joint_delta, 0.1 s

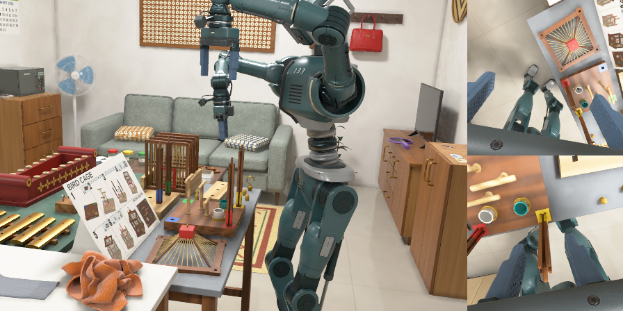R joints 103 50 -109 127 -82 77 -82, 329 -162 322, -10 5 -99, -40 -92 0, 46. L joints 147 45 -130 80 -55 102 -127, 460 330 597, 0 0 -100, 48 -88 0, 110. Torso joints 492. Base. Camera 714 1606 689, -23 -94 -24, -97 22 5

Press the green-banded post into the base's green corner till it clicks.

R496526500420492521405500
